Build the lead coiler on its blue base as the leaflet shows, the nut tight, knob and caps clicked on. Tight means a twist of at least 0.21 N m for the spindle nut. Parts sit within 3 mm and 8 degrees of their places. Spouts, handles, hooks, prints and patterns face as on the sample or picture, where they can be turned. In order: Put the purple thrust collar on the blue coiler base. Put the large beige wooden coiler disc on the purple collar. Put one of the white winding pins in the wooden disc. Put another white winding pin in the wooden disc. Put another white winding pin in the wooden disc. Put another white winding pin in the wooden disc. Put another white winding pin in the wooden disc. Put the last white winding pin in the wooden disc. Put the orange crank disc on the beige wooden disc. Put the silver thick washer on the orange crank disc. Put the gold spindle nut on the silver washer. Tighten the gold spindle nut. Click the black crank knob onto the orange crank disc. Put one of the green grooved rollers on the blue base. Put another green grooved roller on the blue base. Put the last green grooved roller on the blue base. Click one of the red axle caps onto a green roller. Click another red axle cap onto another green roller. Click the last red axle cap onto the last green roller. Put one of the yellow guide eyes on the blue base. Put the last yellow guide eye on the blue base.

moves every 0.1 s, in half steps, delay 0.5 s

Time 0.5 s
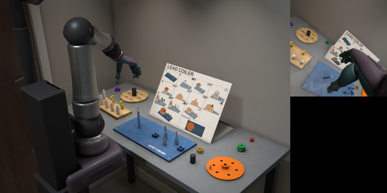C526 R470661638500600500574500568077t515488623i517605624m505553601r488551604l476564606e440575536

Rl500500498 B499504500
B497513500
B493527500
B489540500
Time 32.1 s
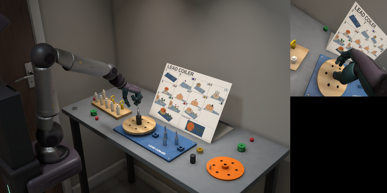C526 R471697643500600499589500545023t515530623i523568625m506568624r490540565l479539559e397605569

R470544532502534500500
R485536513502524500500
R495520503500514500500
hold
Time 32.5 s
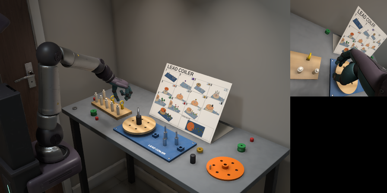C526 R456700661500600500598500521028t515525624i523568625m506568625r490540566l479539559e403607579

hold
hold
hold
hold
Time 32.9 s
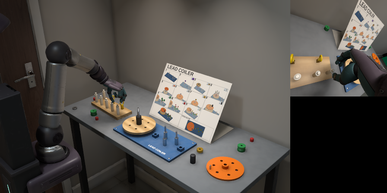C526 R453706666500600500600500505028t515525624i523568625m506568625r490540566l479539559e407609587

R501516496e512504503
R501534494502500500500t500506500i500496500m500495500
R501548494
R501546494i500496500m500495500
R501530496t500505500i500495500m500495500
R499514496t500504500m500495500
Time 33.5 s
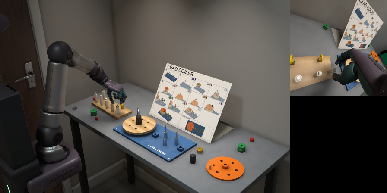C526 R453707666500600500600500504028t515525624i523568625m506568625r490540566l479539559e407610588

Rt500504500i500495500m500495500
Rt500505500i500495500m500495500
Rt500500499i500495500m500500499
Rt500503499i500499500m500498499
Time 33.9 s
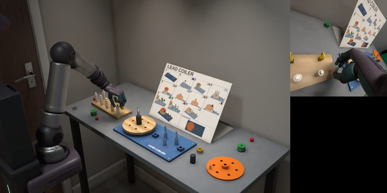C526 R453714666500600500600500504018t515531624i523564625m506563625r490540566l479539559e410611591

Rt500507498i500498499m500497498r500500499l500500499
Rt501513496i499497498m499494498r500500497l500500497
Rt501510497m499495498l501500497
Rr500500497
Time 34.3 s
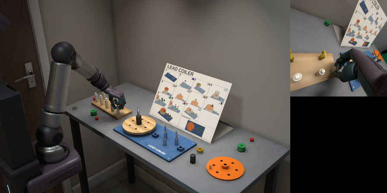C526 R453715665500600501600500504010t515533625i524559626m507559626r490540566l479539559e410611591

Rt501508498r500500497l501501498
Rl500500498
R500490498r500500497l500500498
R500474498r500500497l500500498
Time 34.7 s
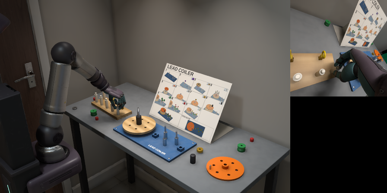C526 R453715665500600500600500504009t515535624i524559625m506558625r490540563l479539557e410611591

R501446494500504500500
R505420489500512500500
R513402470500522502500t500508498r499501498l500501498
R527398445500528502500
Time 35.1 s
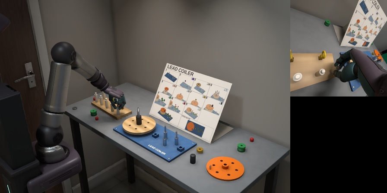C526 R453715665500600500600500504009t515535624i523559625m506558625r490540561l479539555e410611591

R542410415500532502500
R556432394500530500500r500502499l500501499
R563458379500528500500
R564480373500526500500
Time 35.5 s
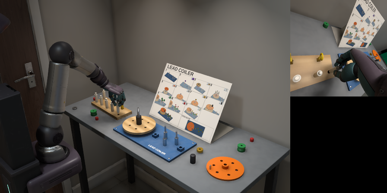C526 R453706665500600500600500500009t515535624i523559625m506558625r490540559l479540553e407609586

R565496371500524500500
R565512371500524500500
R563532379498526500500
R556556392498530500500
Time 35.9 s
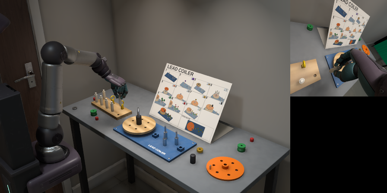C526 R460692652500600500599500483009t515535625i523559625m506558625r490542557l478541551e401606576

R541570419498530500500t500509497i499495498
R523572452500522500500
R509554478500514500500
R502532492t500508498i500496499
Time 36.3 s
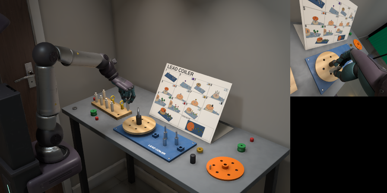C526 R472692631499600501595501469009t515535625i523559625m506558625r490543556l478541551e396605570

hold
hold
hold
R496502499499500498500t501510497i499496499
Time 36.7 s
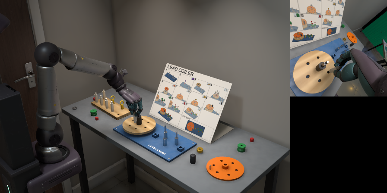C526 R479704618499600500589501455009t515535624i523558625m506558625r490543556l478541551e401606573

R496504501t501512496i499495498m500494498
R496506501497500497500
R498508500t501512496
R499510498i498494498m500493497r500501499
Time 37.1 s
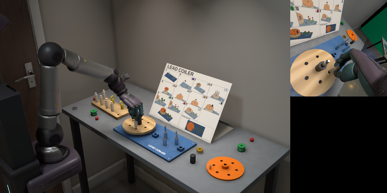C526 R479706618499600500589501454009t515535625i524558625m506558625r490543556l478541551e402606574

R499514498
R499518498
R498522500
R496526499t501513496
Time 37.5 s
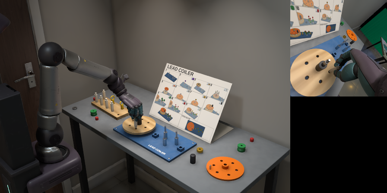C526 R478707618501600499589499454008t515535624i524558625m506558626r490543556l478541551e402606575

R496530499t501515495i499493498m500493497
Rt502516495i499492498m500492497
R499518498t502517494i499492497
hold
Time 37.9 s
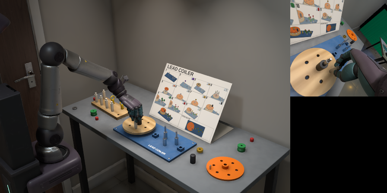C526 R478709618501600498589498454008t515535624i523558625m506558625r490543556l478541551e403607576

hold
hold
R499506498t501508498i499496499m500495499
R500496498t500499500i500499500m500499500
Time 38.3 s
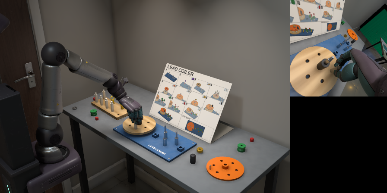C526 R478711618502600499589498454007t515536624i524557625m506558625r490543556l478541551e404607577

R500480498t500498500i500502500m500502500
R500460500t499500500i500500499m500501500
R498432501t500499500i500502500m500503500
R491414510t500497500i500504500m500504500
R477410538502500500500t500492500i500509501m500509500r500498504l500500503
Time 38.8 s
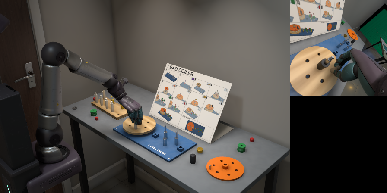C526 R478711618501600498589498454009t515534624i524558625m506558626r490543556l478541551e404607576

R459420569m500507500r500499503l500499503
R444444598r500498507l501498506
R432472614r500499504l500499504
R429492621r500500504l500500503e540510548
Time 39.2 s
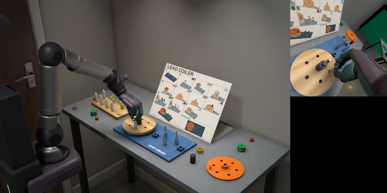C526 R477700619501600499589498454015t515532624i524561625m506562626r490543556l478541551e400606573

R428498625r500500502l500500502
R428500625r500500502
R428500625502500500500
R426502622r500500502l501500501
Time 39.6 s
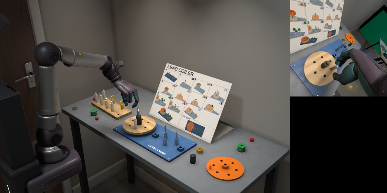C526 R470691633501600499589499454027t515526624i524568625m506568626r490541562l478540556e399606574

R429510619r500499501
R436538606r500499501
R447566588l500499501
R466580556
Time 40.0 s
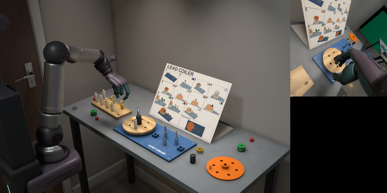C526 R456691656501600499589499454027t515526624i524568625m506568626r490541564l478540558e406609585

R483574529502500500500e518530545
R494548509
R498524500
hold
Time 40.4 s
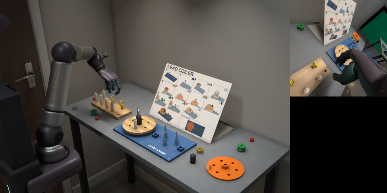C526 R446696672501600499589499454027t515526624i524568625m506568626r490540566l479539559e410615600

hold
hold
hold
hold
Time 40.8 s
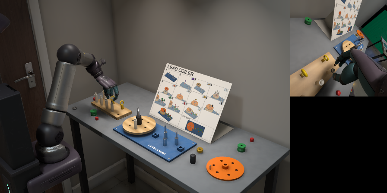C526 R444706676500600500589499454027t515526624i524568625m506568626r490540566l479539560e412619606

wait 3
R501518496
R501536496t500505500i499495500m500494500
R501550496
R501546496t500505500i500495500m500494500
R501530496t500504500i500495500m500494500
Rt500504500i500495500m500494500
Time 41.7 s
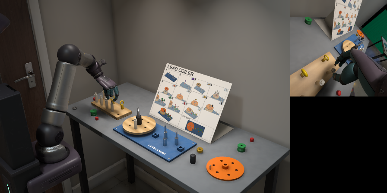C526 R444708676500600500589500454027t515526624i524568625m506568626r490540566l479539560e412619606

R499504498t500504500i500494500m500494500
Rt500500499i500494500
Rt500499500i500494500m500500499
Rt500504499i500499499m500497498
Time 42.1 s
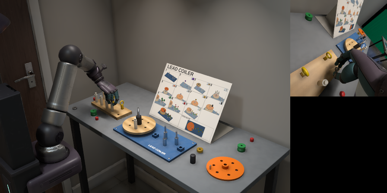C526 R444715676500600500589499454014t515532624i524561626m506560626r490540566l479539560e413621609

Rt501511498i499499499m500496498r500500499l500501498
Rt501512497i499499498r500500497l501500497
Ri499497498m500495498l501501497
Rt500508498i499495498r500500497l501501497
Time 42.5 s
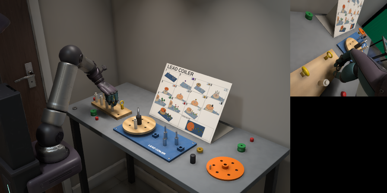C526 R444715676500600500589499454011t515531624i524556626m506557626r490540566l479539560e413621609

Rr500500497
Rt500508498l500500498
R500490498t501509497r500500497l500500498
R500474498
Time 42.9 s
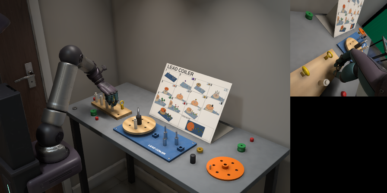C526 R444715676500600500589500454009t515534624i524557625m507557626r490540563l479539557e413621609

R501448496502504500500i499496499m499495498r500501497l500501498
R501420494502512500500
R507394489502520500500
R512376482500526502500t500509498r499501498l500501498e493484476
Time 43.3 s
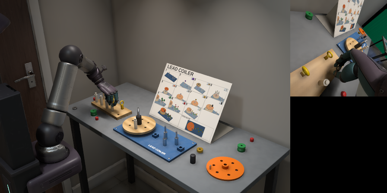C526 R444715676500600500589500454009t515533624i524557625m507557625r490540560l479540554e413621609

R521370472500532500500e496484472
R533372456500536500500
R545382441500540500500t500510497i499495498m500494498r500502499
R559396423500540500500t500511497i499494498
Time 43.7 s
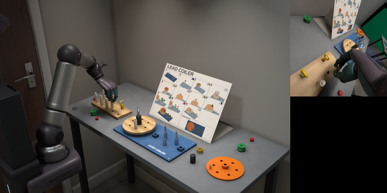C526 R445704675500600500586500449009t516534624i524557626m506557625r490541558l479541553e411618606

R570418410500540502500t500512497
R579440399500540500500t500510497
R585462392500538500500t500508498i499496499m500495498
R587482389500534500500
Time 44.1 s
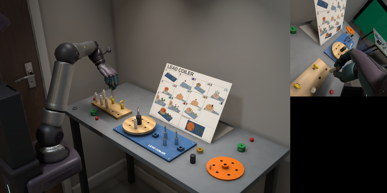C526 R449683670500600501575500433009t515534624i524557626m506557626r490542556l478542551e410615600

R588498387500532500500
R587512389500532500500t500509497
R585530390500534500500e526500475
R580550395500538500500
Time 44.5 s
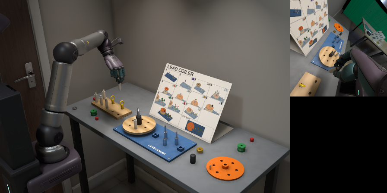C526 R464671653500600501555501417009t515533625i524557626m507557626r490543556l478542551e411613594

R571574406500540500500
R559594421498540500500
R545612441498538500500
R530622460500536500500
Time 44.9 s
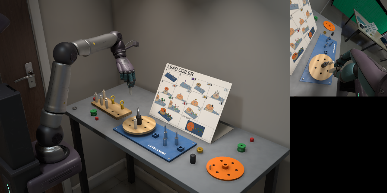C526 R479674635500600501539501408009t515533624i524557626m507557626r490543556l478542551e413611588

R518616474500530498500
R508594485500522498500t500510497i499495498
R502562492t500511497m499494497
R499532498
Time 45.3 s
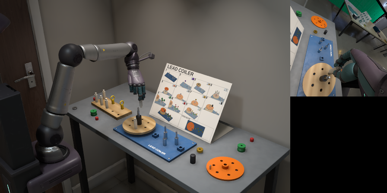C526 R488687623500600501519501402009t515533624i524557626m507557626r490543556l478542551e420614589

hold
Rt500510497m500495498
Rt500509498i499496499
hold
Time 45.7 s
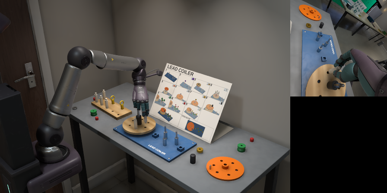C526 R490704620500600500505500400008t515533624i524556625m507557626r490543556l478542551e426618592

Rm500496498
hold
R503498503500500502500
R508496510499500504500
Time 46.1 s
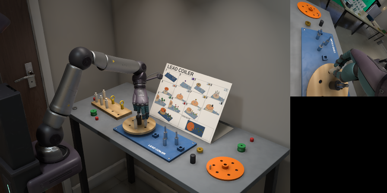C526 R490706620500600501505500400009t515533625i524557626m506557626r490543556l478542551e426618593

R511496513499500506500e522516509
R508498510
hold
hold
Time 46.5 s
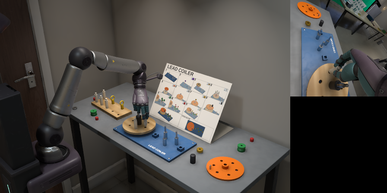C526 R490706621500600500505500400009t515533625i524557626m507557626r490543556l478542551e427618593

hold
R499502496500500498500t500512496i499494498m499494498
R497504495
R497506495m499493497
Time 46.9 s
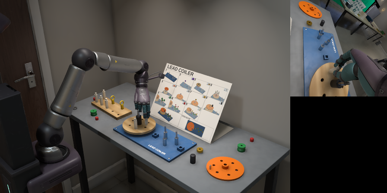C526 R492705622498600500505500400009t515533625i524557626m507557626r490543556l478542551e429620594

R497506495t500512496
R499510498
R499512498
R500518498
R500522500
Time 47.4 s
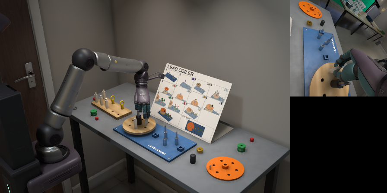C526 R491706622498600500505500400008t515534624i524557626m506557626r490543556l478542551e429620594

R498528500t500514496i498493497m500493497
R498534500t501515495i498493497m500493497
R498530500t501517494i498492497m500492497
Ri499493497
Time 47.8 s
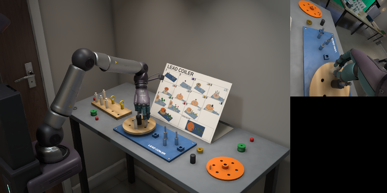C526 R491708622499600500505500400008t515534624i524556626m506557626r490543556l478542551e429620594

R498516500500500500500t503517494m500491496
hold
hold
R499506498t501513496i498495498m500493497
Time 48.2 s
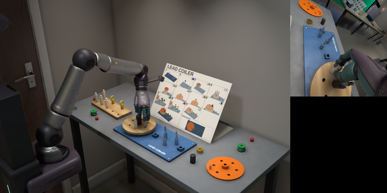C526 R492710622499600500504500400007t514534624i524555625m506556625r490543556l478542551e430621595

R499496498t500504499i499498499m500498499
R499478498500500500500t500499500i500501500m500501500
R497460495500500498500t500497500i500503500m500503500
R497442493t500495500i500505500m500505500
R498438491t500493500i500509500m500509500r500498504l500498504
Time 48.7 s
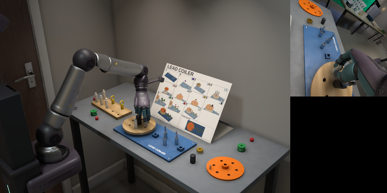C526 R492710622499600500504500400007t515534624i524555625m506557625r490543556l478542551e430621595

R499454494t500496500m500507500l500499503
Rt501499500i499505501m500504500r500498507l501498506
R499492498r500500504
Rt500506500i499497500m500495500r500499506l501499505
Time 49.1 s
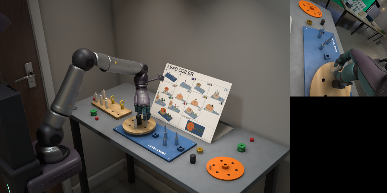C526 R491706622500600500504500400013t514531624i524558625m506560625r490543556l478542551e428620594

Rt500505500i500495500
Ri500495500m500495500
Rt500504500i500496500m500495500
Ri500495500m500495500
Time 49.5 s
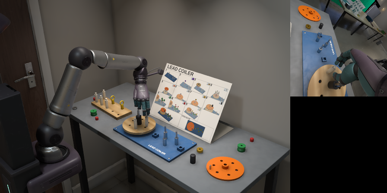C526 R491700621500600500504500400024t515528624i524566626m506566625r490541563l479539557e426618593

Rt500503500i500495500m500495500
Rt500504500i500495500m500495500
Ri500495500m500495500
Rt500504500i500495500m500495500
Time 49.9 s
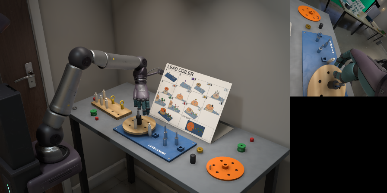C526 R491700621500600500504500400013t515533624i524561625m506561625r490540566l479539559e426618593

Rt500504500i500495500m500496500
Rt500504500
R499502498t500504500
R500508498t500503499i499497499m500498499
